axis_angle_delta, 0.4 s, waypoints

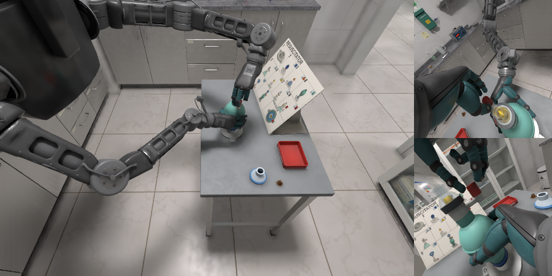R 580 210 117, 31 86 -40, 94 -33 0, 85, tips 15 -4 125, 21 98 127, 4 95 126, -13 93 123. L 592 165 239, -1 -1 -100, 29 96 -1, 28, tips 16 -25 125, 23 -68 126, 6 -68 125, -10 -40 66. Base. Camera 587 -448 748, -12 61 -78, 98 20 0

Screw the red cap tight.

right position: 0.0 0.1 -0.1; rotation: 0.94 0.33 0.12 0.1; gripper: 7.0; thumb: -0.1 2.1 0.2; index: 0.0 -0.5 0.1; middle: 0.1 -1.1 0.0; ring: 0.0 -0.4 0.0
left position: 0.1 0.1 -0.5; rotation: 0.01 0.01 1.00 35.9; gripper: 2.9; thumb: 0.0 0.0 0.0; index: 0.0 -0.1 0.0; middle: 0.0 0.0 0.0
base: 0.0 0.0 0.0
